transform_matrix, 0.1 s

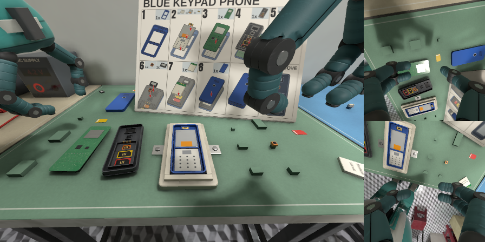R 335 -51 130, 3 -1 -100, 59 -80 3, 49, tips 0 -34 131, 12 33 132, -12 33 132. L 340 301 82, 13 4 -99, 99 8 13, 56, tips 0 40 140, 12 -32 132, -12 -33 132. Base. Head 17 34. Camera 192 26 189, 79 24 -56, 29 -96 0
right matrix: 0.804 0.594 0.032 0.335 0.594 -0.804 -0.011 -0.051 0.020 0.028 -0.999 0.130; gripper: 0.049; thumb: 0.000 -0.034 0.131; index: 0.012 0.033 0.132; middle: -0.012 0.033 0.132
left matrix: -0.080 0.988 0.133 0.340 0.996 0.076 0.037 0.301 0.026 0.135 -0.990 0.082; gripper: 0.056; thumb: 0.000 0.040 0.140; index: 0.012 -0.032 0.132; middle: -0.012 -0.033 0.132
base: 0.000 0.000 0.000
head: 0.291 0.599

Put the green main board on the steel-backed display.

right matrix: 0.824 0.566 0.021 0.335 0.566 -0.825 -0.006 0.000 0.014 0.017 -1.000 0.116; gripper: 0.050
left matrix: -0.080 0.987 0.138 0.339 0.996 0.076 0.040 0.314 0.029 0.141 -0.990 0.076; gripper: 0.050; thumb: 0.000 0.036 0.134; index: 0.012 -0.031 0.131; middle: -0.012 -0.031 0.131
